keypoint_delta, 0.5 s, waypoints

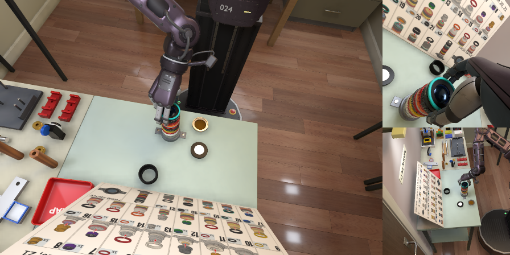R -21 479 293, 0 100 1, -40 1 -92, 60, tips 13 2 105, 20 75 105, 5 75 105, -8 34 53, -18 33 47. Base. Camera 621, 7 89 45, 100 -8 0

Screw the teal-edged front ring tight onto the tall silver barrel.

R501500500421500491575499505t500500500i500501500m500500500r500500502l501500503 B500500500
